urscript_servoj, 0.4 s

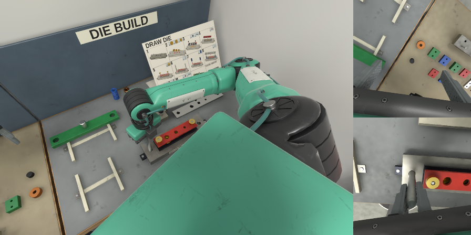R joints 48 54 -68 130 -118 95 70, 407 -220 110, 0 0 -100, 1 -100 0, 15. L joints 79 34 -75 98 -98 100 -109, 600 141 254, 0 0 -100, -15 99 0, 110. Torso joints 753. Base. Head -47 53. Camera 107 -56 686, 41 -44 -80, -73 -69 0
servoj([0.8321, 0.9338, -1.1904, 2.2690, -2.0522, 1.6544, 1.2191]) # right
rq_move(219) # right
servoj([1.3823, 0.5874, -1.3127, 1.7090, -1.7108, 1.7425, -1.8993]) # left
rq_move(0) # left
set_torso([0.753])
set_base([0.000, 0.000, 0.0000])
set_head([-0.8158, 0.9212])

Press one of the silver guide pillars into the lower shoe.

servoj([0.8503, 0.9302, -1.1790, 2.2771, -2.0225, 1.6811, 1.2271]) # right
rq_move(188) # right
servoj([1.3812, 0.5871, -1.3134, 1.7085, -1.7117, 1.7415, -1.8994]) # left
set_head([-0.8131, 0.9199])
